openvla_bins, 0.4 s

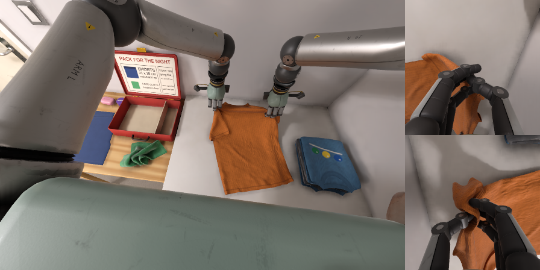R 335 -112 689, 18 46 87, -10 89 -45, 3, tips 0 -6 142, 23 3 143, 0 15 147, -23 6 144. L 62 -149 706, 2 44 90, 10 -90 43, 0, tips 0 -2 141, 23 6 141, 0 -15 150, -23 6 142. Base. Camera 652, 0 -51 -86

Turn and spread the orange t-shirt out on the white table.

128 121 154 126 140 116 0 128 128 128 128 128 128 128 128 128 128 128 128 127 121 155 132 125 124 0 128 128 128 128 128 128 128 128 128 128 128 128 128 128 128
